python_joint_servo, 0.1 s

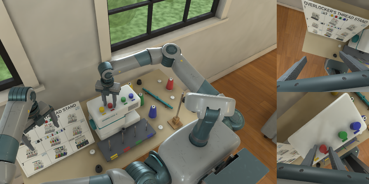R joints 107 1 -99 83 -72 84 -56, 582 108 279, 0 0 -100, -71 -71 0, 45. L joints 145 69 -125 106 -69 102 -122, 482 480 399, 0 0 -100, 41 -91 0, 128. Torso joints 670. Base. Camera -146 424 1204, 56 -40 -72, -56 -83 3
right.servo_j([1.869, 0.026, -1.733, 1.448, -1.262, 1.458, -0.978])
right.gripper.move(0.045)
left.servo_j([2.532, 1.211, -2.183, 1.854, -1.202, 1.773, -2.133])
left.gripper.move(0.128)
torso.move(0.670)
base.move(0.000, 0.000, 0.000)

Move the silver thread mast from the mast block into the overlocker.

right.servo_j([1.871, 0.025, -1.732, 1.445, -1.258, 1.463, -0.980])
left.servo_j([2.531, 1.211, -2.184, 1.854, -1.202, 1.773, -2.134])
